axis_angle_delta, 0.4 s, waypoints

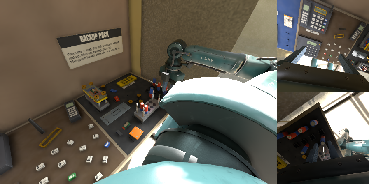R 222 -496 94, 1 1 -100, -93 36 0, 32. L 467 105 283, 0 0 -100, 0 -100 0, 110. Base. Head -53 39. Camera 81 -68 437, 47 -62 -63, -80 -61 0

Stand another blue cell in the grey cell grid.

right position: 0.1 0.0 -3.3; rotation: -0.69 0.64 0.33 0.7
left position: 0.0 0.0 0.0
base: 0.0 0.0 0.0
